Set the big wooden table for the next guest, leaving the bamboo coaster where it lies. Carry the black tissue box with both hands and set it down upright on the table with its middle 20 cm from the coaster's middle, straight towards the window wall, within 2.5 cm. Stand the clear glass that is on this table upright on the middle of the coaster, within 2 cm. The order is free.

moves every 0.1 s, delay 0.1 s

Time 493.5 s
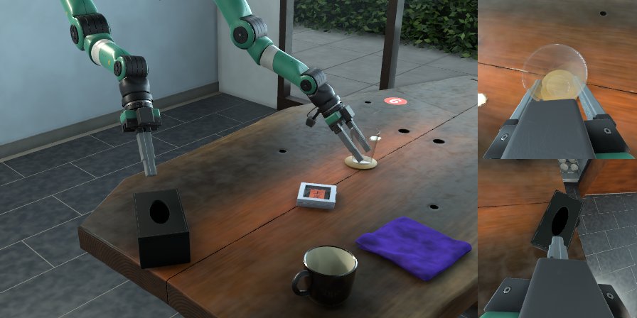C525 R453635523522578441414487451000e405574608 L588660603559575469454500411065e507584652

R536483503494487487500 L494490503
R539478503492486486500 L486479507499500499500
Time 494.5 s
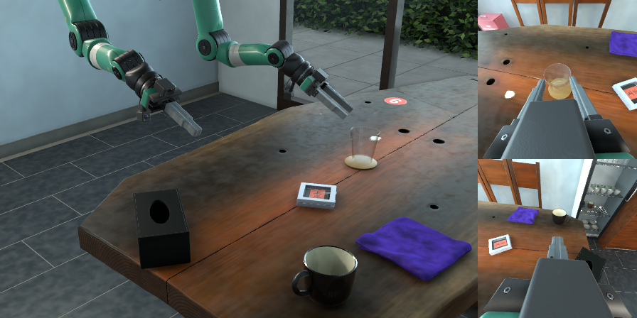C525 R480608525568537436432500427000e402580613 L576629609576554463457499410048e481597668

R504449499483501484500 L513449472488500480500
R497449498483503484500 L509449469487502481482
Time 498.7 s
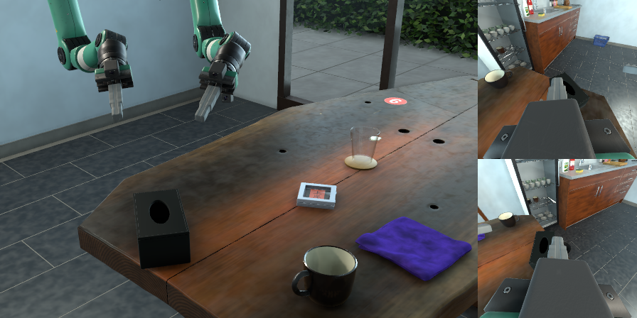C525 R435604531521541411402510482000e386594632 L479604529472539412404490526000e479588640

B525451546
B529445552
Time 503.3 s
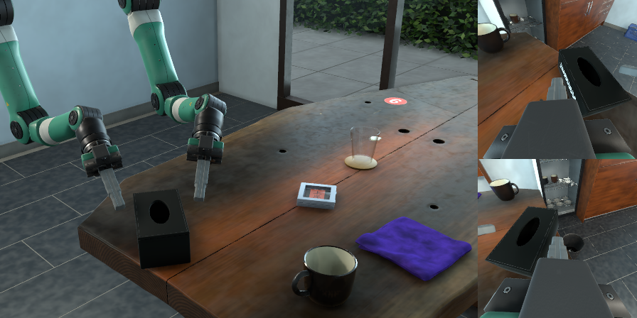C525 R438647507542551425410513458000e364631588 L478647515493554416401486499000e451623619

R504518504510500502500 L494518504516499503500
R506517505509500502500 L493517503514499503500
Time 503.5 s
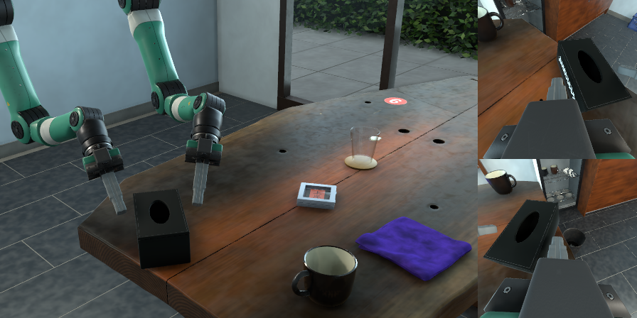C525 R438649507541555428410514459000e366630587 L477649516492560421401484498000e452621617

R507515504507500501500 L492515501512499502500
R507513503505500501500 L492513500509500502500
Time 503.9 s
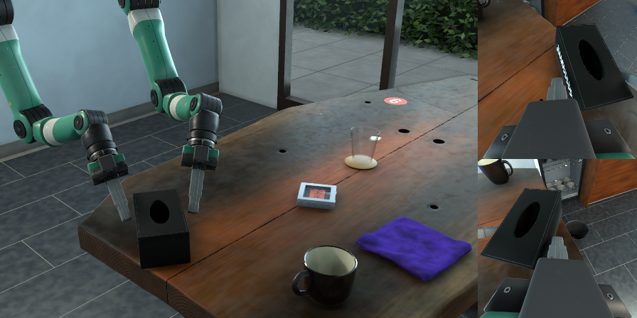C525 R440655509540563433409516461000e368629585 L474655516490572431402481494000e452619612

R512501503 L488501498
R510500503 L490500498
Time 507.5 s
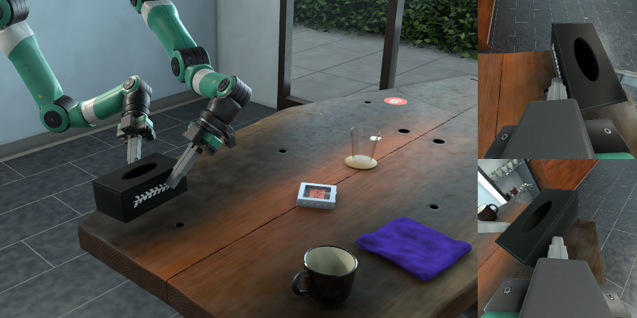C525 R439644545506554416409537517000e379630606 L463643527443573463433484572000e469594602

B487546497
B485552497
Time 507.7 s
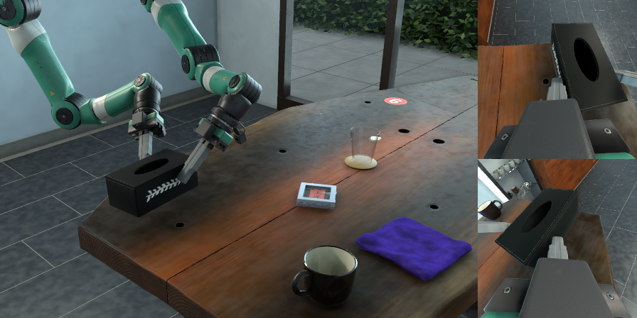C525 R445644551506554416409537517000e384630612 L468643533443573463433484572000e475594608

B484556497
B483560497
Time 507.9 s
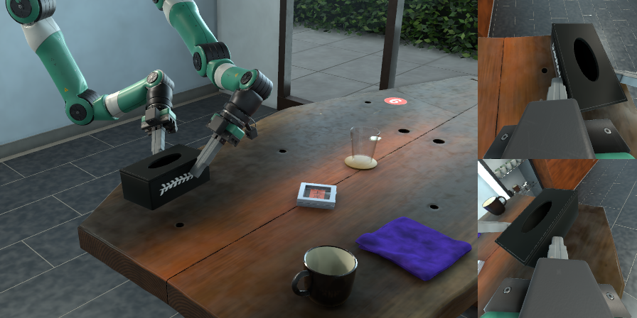C525 R452644559506554416409537518000e392630620 L476643541443573463433484573000e482594615

B482563496
B480567496
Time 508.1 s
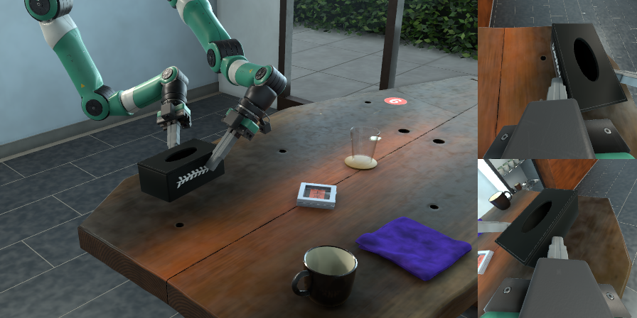C525 R459644566505554416409537518000e400630629 L482643548442573464433484573000e491594624

B479569496
B478571496
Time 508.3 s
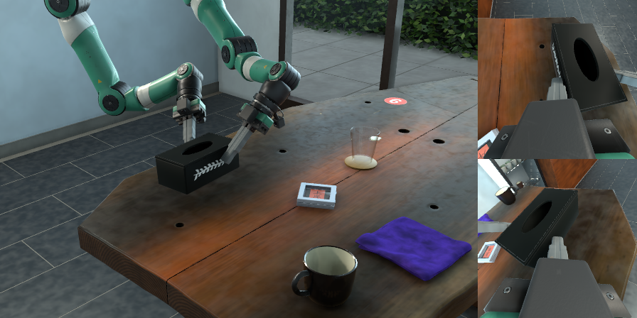C525 R471644578505554416409537519000e410630639 L494643560442573464434484573000e500594633

B478573496
B477574495
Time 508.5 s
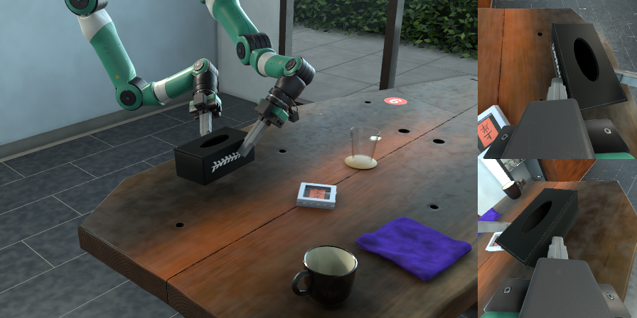C525 R481644589504554416409537519000e420630650 L504643571442573464434484574000e511594644

B477575495
B476575495
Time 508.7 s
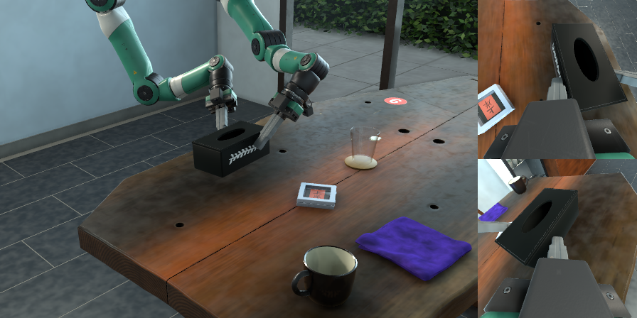C525 R491644600504554416409537520000e431630662 L514643582442573465435484574000e522594655

B476575496
B476573496
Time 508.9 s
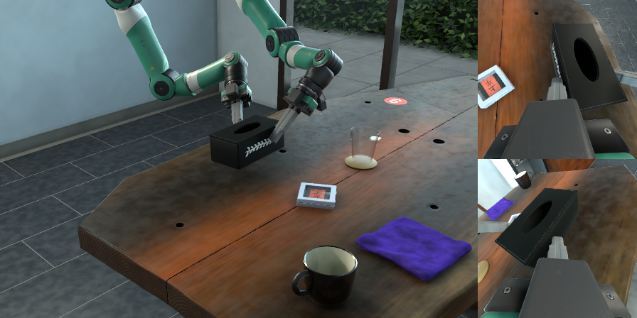C525 R502644612503554416409537520000e442630673 L524643593442573465435484575000e533594666

B477572496
B477570496
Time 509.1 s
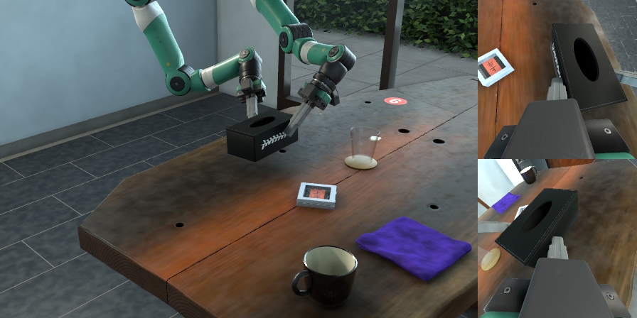C525 R512644623503554416410537521000e453630685 L535643604441573466436484575000e543594677

B477567496
B478564496
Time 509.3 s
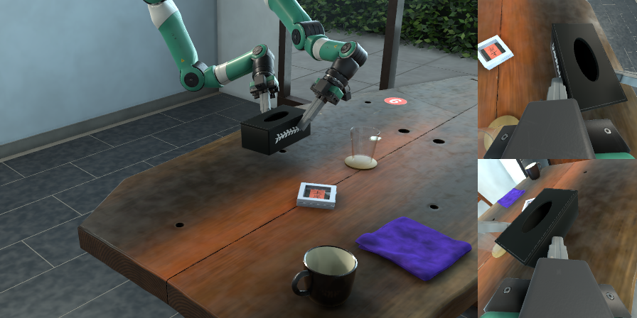C525 R520644631502554416410537521000e463630696 L542643612441573466436484575000e554594687

B479561496
B481557497
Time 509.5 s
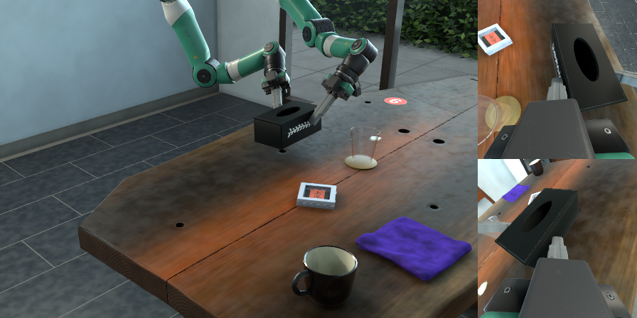C525 R531645643502554416410537522000e473630706 L553643624441573466437484576000e563594697

B482553497
B483548497
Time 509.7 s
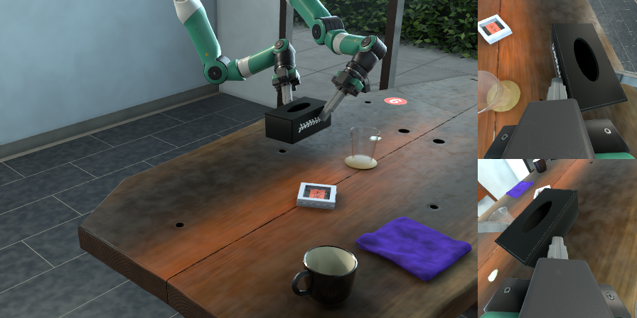C525 R539644652501554416410537522000e481630715 L562643633441573467437484576000e572594705

B485543497
B487538498
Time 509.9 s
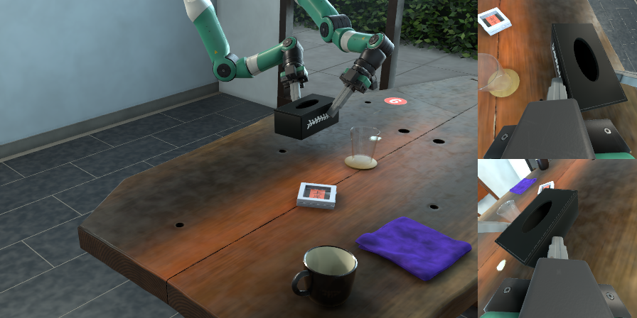C525 R546644659501554416410537523000e489630723 L568643640441573467437484576000e579594713

B489533498
B490527498
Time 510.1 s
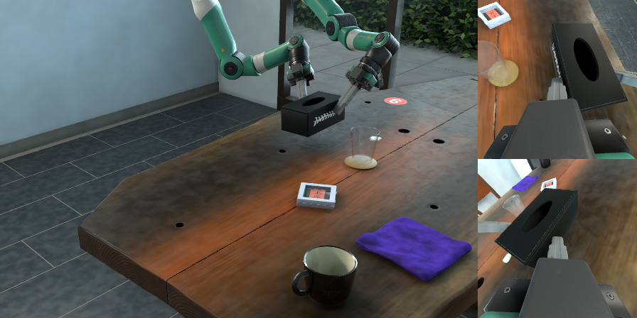C525 R551644664501554416410537523000e495630729 L573643645441573467438484576000e585594719

B492521499
B494514499
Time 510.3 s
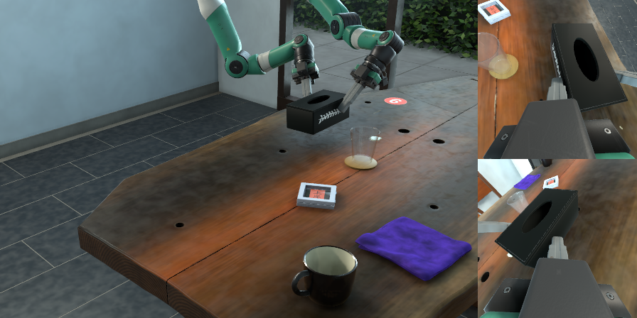C525 R555644668500554416410537523000e499630734 L577643649441573467438484577000e589594723

B497508500
hold
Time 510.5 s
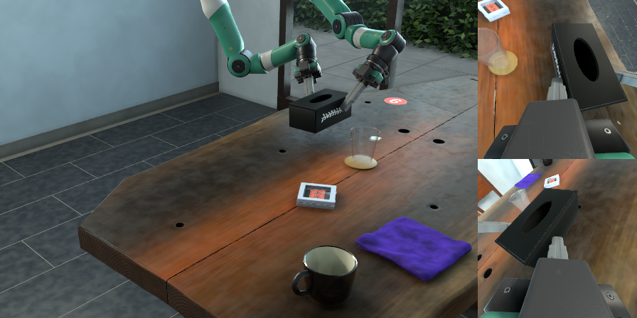C525 R556644670500554416410537523000e501630736 L579643651440573467438484577000e591594726

hold
hold
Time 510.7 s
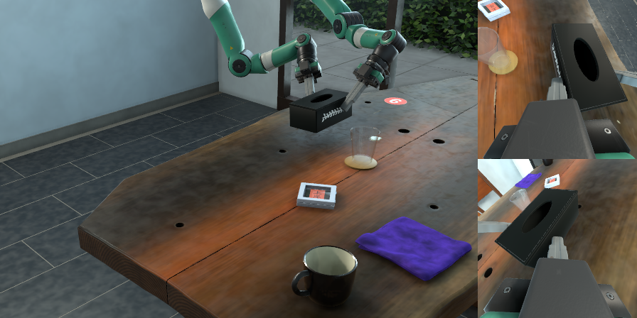C525 R557644671500554416410537523000e502630737 L579643651440573467438484577000e592594726

hold
hold
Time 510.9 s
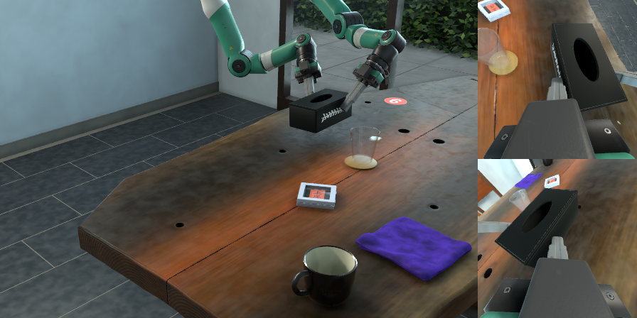C525 R557644670500554416410537523000e502630737 L579643651440573467438484577000e592594726

R515498492499494499500 L507502505502497502500
R525498488500489500500 L520502506502490502500
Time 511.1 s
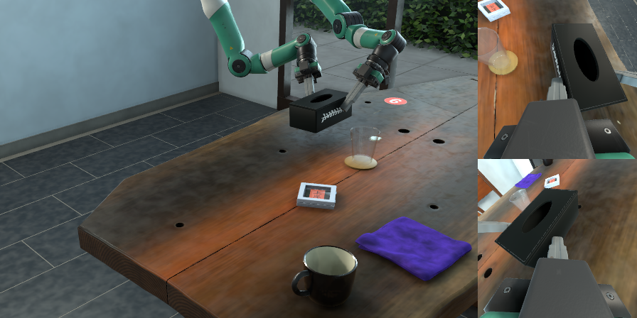C525 R557644670501554416410537523000e502630737 L579643651440573467438484577000e592594726

R535497484501485502500 L534502506502484502500
R540497482502483503500 L539502506501481502500
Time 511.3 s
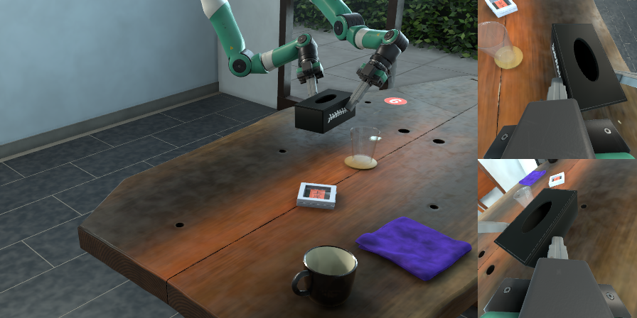C525 R561645669505554416408536518000e503629736 L584643651443573462432484571000e593596727

R542497480502482503500 L540502505501480503500
R543497479501482503500 L540502504501479503500
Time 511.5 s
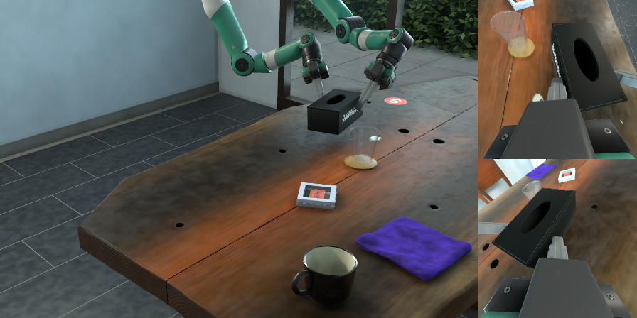C525 R567645666511556418406533510000e505628735 L592643652449573455423484562000e595599731

R544497478501481502500 L538501503501479503500
R545497478501481503500 L538501501501479502500
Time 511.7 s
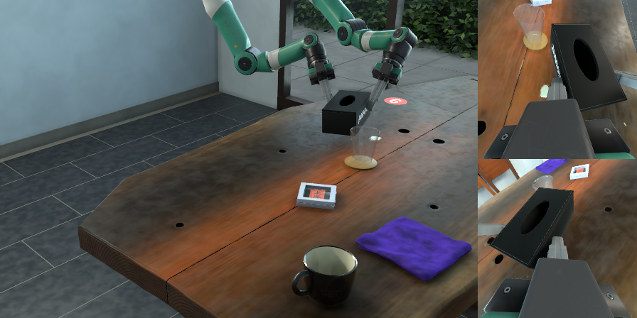C525 R572645664516558420405531503000e508626732 L599643652453573450417483553000e597602734

R545497477500481503500 L537502500500479502500
R546497477500481503500 L536502499500479502500
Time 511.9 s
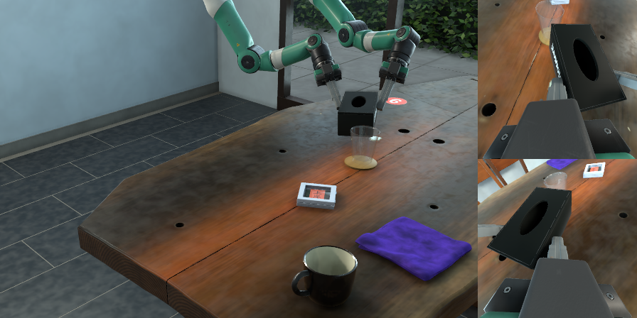C525 R580645659523560423404527492000e511624729 L609643652462573443409483538000e599603736

R546498476500481502500 L535504498500479502500
R547499476500481502500 L534504496500479502500
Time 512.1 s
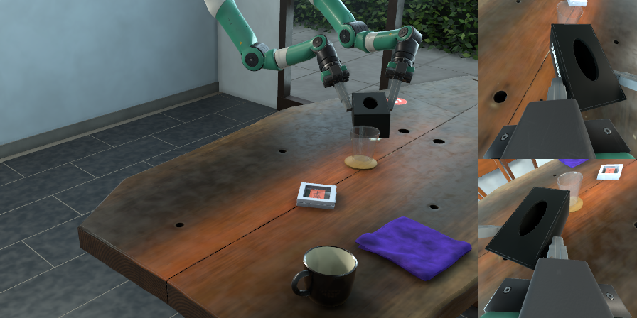C525 R587645655529561426405524482000e515621726 L616643652470573438405483525000e600605738

R547501475499481503500 L532507494500480502500
R545505476499482503500 L530511494500481502500
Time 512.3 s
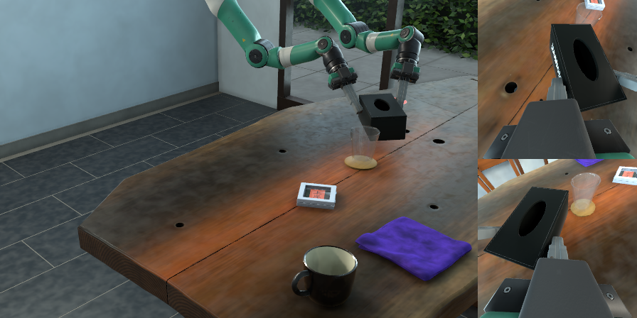C525 R594646650535562430406522473000e518617722 L623644652479573435402483512000e601605739

R538514482499485502500 L523520495500485502500
R529522488500489500500 L514527495499489501500
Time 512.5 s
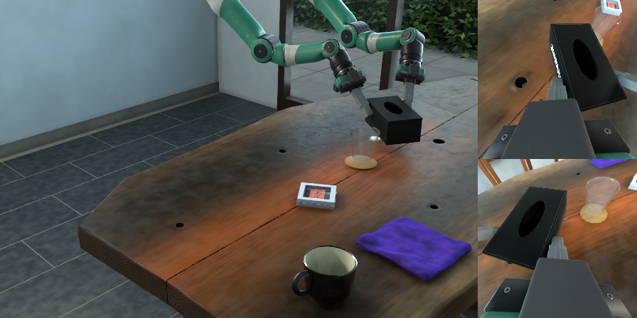C525 R601647646539563433409518464000e523612718 L630646651487573433402482500000e601605740

R518524495500493499500 L504527497499494501500
R511519499 L498523498
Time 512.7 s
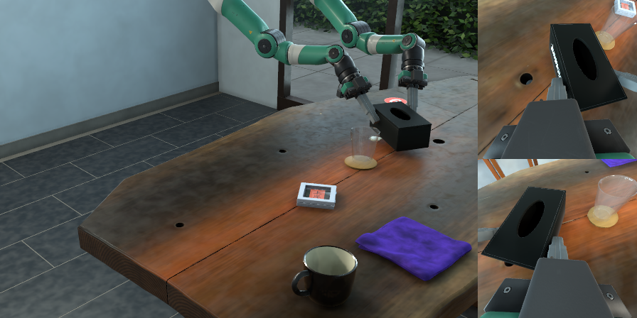C525 R604652643542563435410517459000e526607714 L633651650491573432402483494000e602605740

R508510502 L495514498
hold
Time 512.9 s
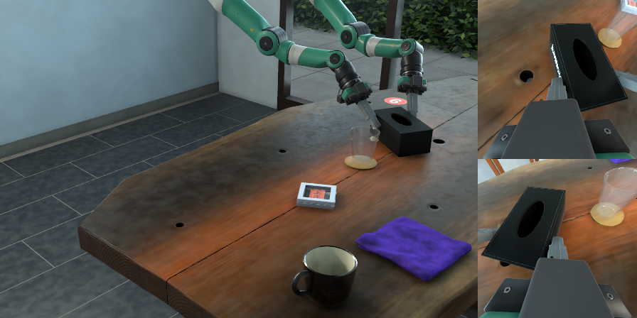C525 R605655643542563435411517458000e527604713 L634655650493573432402483492000e601606740

hold
hold
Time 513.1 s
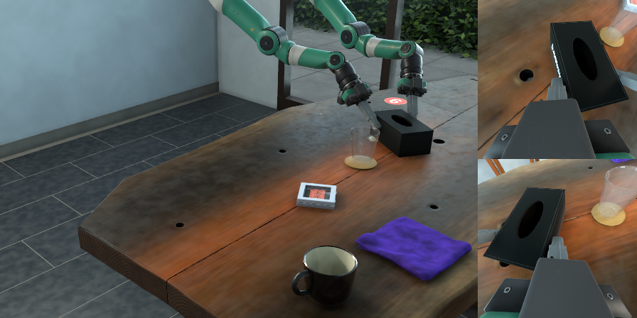C525 R605656643543563435411517458000e527604713 L634656650493573432402483492000e601606740

R495498500 L504497501
R485493497499498498500 L515492503
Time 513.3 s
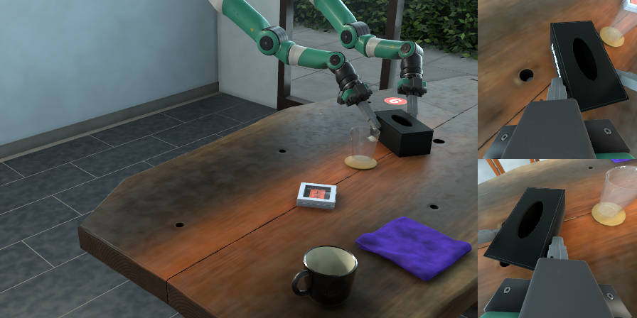C525 R605656643543563435411517458000e527604713 L634656650493573432402483492000e601606740

R476478492497498498500 L526478505
R472464489496499498500 L531464505499501501500
